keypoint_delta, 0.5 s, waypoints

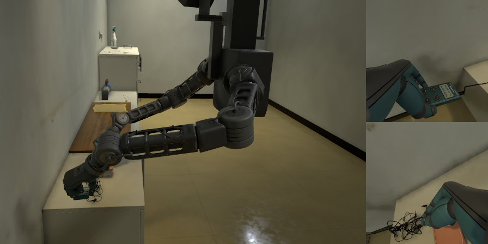R -367 598 1498, 17 36 -92, -90 44 1, 0, tips 15 41 125, 17 50 125, 6 45 63, -10 43 56. L -292 511 936, 0 91 41, 99 -7 16, 25, tips 15 -20 124, 14 -75 125, 6 -45 63, -10 -43 55. Base. Camera 715, 1 28 96, 100 -4 0

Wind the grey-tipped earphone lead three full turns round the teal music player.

R500499500504499500496503500t503526489i505476488m500500500r500500500 L499499500486501499516499503t502473493i504527493m500500500r500501501 B500500500
